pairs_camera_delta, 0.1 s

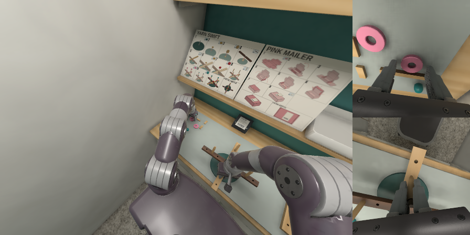R 250 315 636, 1 64 77, -97 -18 16, 13. L 142 2 1035, 20 47 86, -73 -51 45, 57. Base. Camera 813, 0 -66 -75

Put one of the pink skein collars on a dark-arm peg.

R: position x=+0 y=+9 z=+9 rotation rx=+0.1 ry=+0.0 rz=+0.0 grip=-13 | L: position x=+2 y=+4 z=+8 rotation rx=+0.1 ry=+0.0 rz=+0.0 grip=-40 | base forward=+0 left=+0 turn_left=+0.0
